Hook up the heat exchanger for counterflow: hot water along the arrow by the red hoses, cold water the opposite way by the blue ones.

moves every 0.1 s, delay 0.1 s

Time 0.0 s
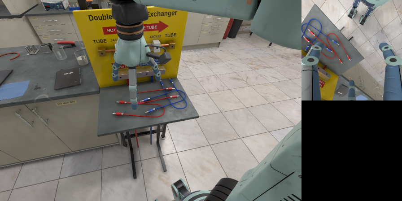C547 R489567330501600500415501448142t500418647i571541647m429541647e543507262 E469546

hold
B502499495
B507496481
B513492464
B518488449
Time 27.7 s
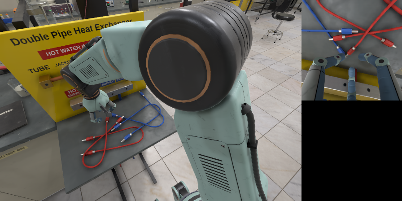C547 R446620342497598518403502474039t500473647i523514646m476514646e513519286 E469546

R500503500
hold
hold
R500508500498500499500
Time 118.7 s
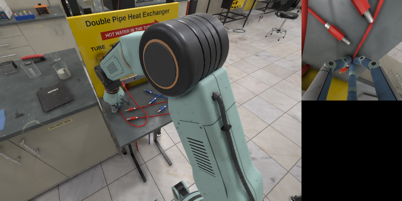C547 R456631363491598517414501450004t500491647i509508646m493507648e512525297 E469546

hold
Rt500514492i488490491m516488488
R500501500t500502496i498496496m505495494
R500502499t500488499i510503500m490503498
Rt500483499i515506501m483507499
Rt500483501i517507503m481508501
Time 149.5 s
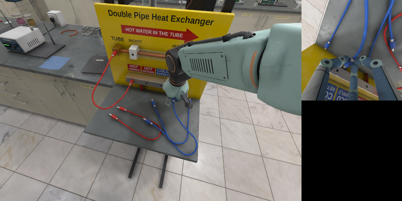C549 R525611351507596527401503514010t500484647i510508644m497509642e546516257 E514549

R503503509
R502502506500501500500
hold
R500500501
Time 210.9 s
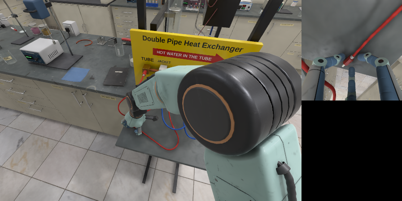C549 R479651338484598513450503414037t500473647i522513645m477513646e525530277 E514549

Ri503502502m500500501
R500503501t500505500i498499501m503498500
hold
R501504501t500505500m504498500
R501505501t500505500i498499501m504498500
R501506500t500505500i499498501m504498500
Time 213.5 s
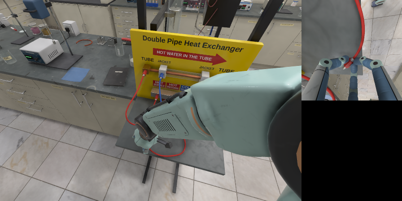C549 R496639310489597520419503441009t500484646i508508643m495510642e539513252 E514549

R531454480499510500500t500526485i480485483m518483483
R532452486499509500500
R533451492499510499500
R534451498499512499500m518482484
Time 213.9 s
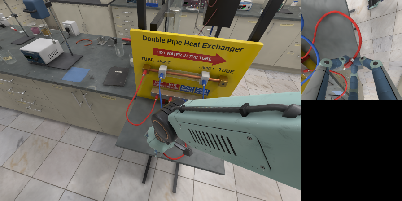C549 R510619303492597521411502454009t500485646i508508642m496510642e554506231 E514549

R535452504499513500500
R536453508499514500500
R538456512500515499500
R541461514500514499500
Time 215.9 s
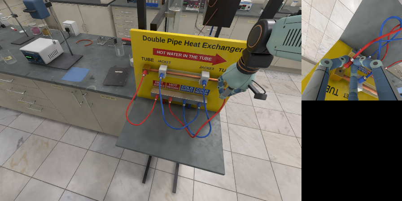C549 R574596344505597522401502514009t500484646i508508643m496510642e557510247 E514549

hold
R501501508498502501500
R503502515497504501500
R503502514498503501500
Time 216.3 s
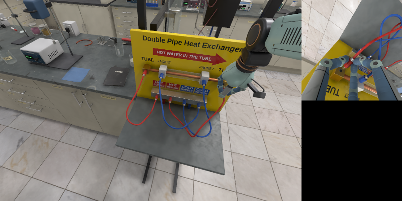C549 R575596347505598520401502517009t500484647i508508643m496510642e558512251 E514549

R501500507
hold
R500500500
hold
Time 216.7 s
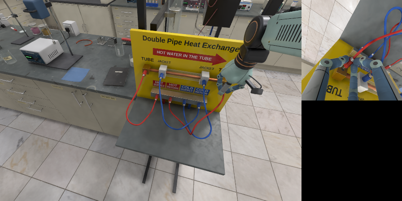C549 R575596349505598519402501518009t500484647i508508643m496510642e558512253 E514549

hold
R501500502
R501499504
R501500506
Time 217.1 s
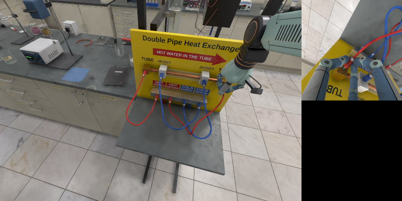C549 R575596349505598519402501518009t500484647i508508643m496510642e558513254 E514549

R501500506
R501500504t500521489i486488490m511486490
Rt500523487i483487487m514485488
Rt500525485i480485484m516483485
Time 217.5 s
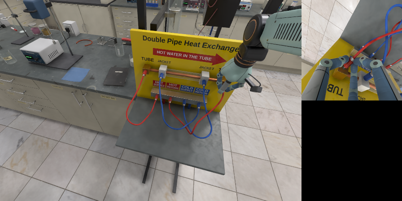C549 R575596351505598519402501518009t500484646i508508643m496510642e559513255 E514549

Rt500526484i479484483m517483484
R501501503t500530481i475482478m522480479
R501501506t500536474i469479468m528476469
R502500509t500537473i468478467m529476467
R502500512t500537472i468478466
R502501512
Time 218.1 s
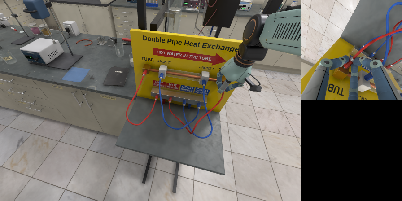C549 R575596352505598519402501518008t500485646i508508642m498510641e559514257 E514549

R502501514
R502501516
R502502517
R502502518501499500500
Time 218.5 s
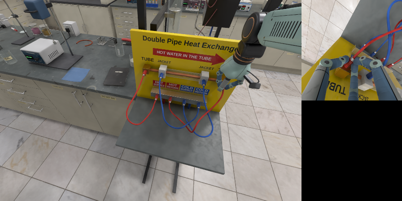C549 R576596355505598518402501518009t500484646i509507642m499510641e559515261 E514549

R502502518
hold
hold
hold
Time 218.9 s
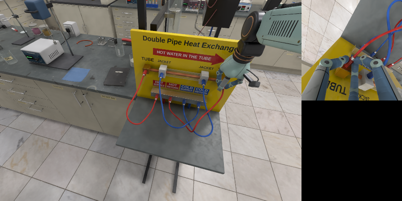C549 R576596356504598517402501518010t500484646i511507642m501510641e560516263 E514549

R501502513
R500502508
R499502503
R498502498
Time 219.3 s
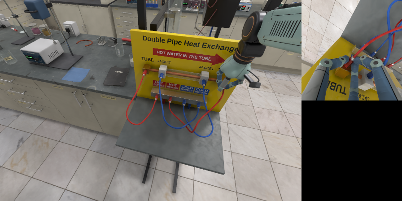C549 R576596354505598518402501518009t500484646i510507642m500510641e559515259 E514549

R498502498
R498502498
hold
hold
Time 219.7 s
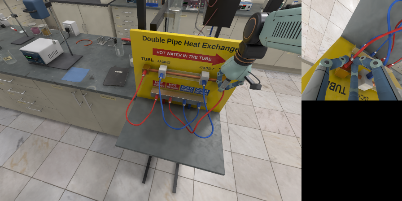C549 R576596353505598519402501518008t500484646i509507642m499510641e559514257 E514549

R499502500t500533477i471481473m524481474
R499501501t500511492i491493493m505493493
Rt500482500i519509504m476509505
R498501497t500471500i530515504m464516505
R496496487t500469501i531516505m466516506
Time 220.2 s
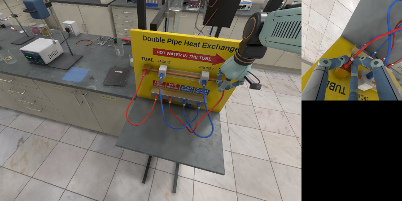C549 R576596353505598519402501518022t500477645i515510643m490512643e559514257 E514549

R494488476t500483500i519510502m478507502
R492478466t500496500i507504500
R490471460
R488470455
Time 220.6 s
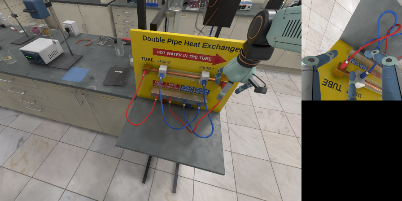C549 R573591344505598519402501518074t500453646i539523647m462523647e557510248 E514549

R487473451
R488477451
R488479453
R490483462
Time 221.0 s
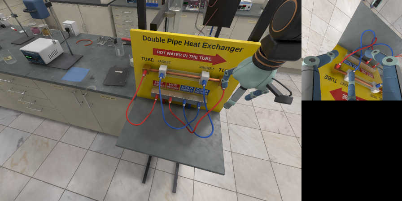C549 R568578321505598520402501518074t500455647i539523646m461522647e553506220 E514549

R493488474
R497494487
R499498496
R500500500
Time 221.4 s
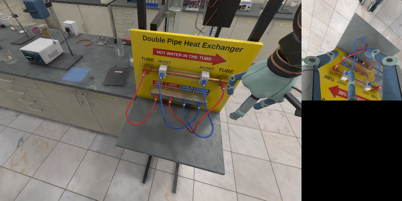C549 R566574312505598519402501518074t500455647i539523646m461522647e553506213 E514549

hold
hold
hold
hold
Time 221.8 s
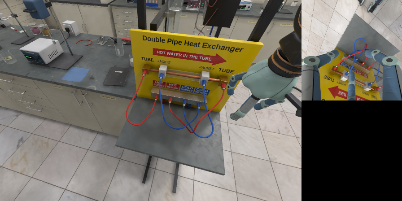C549 R566574311505598519402501518074t500455647i539523646m461522647e553506213 E514549

hold
hold
hold
hold
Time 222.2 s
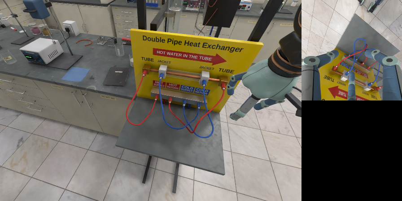C549 R566574311505598519402501518074t500455647i539523646m461522647e553506213 E514549

hold
hold
hold
hold
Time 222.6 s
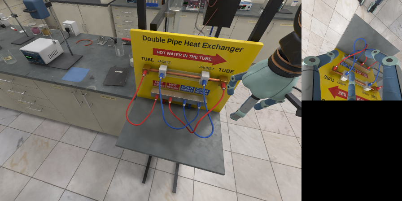C549 R566574311505598519402501518074t500455647i539523646m461522647e553506213 E514549

done
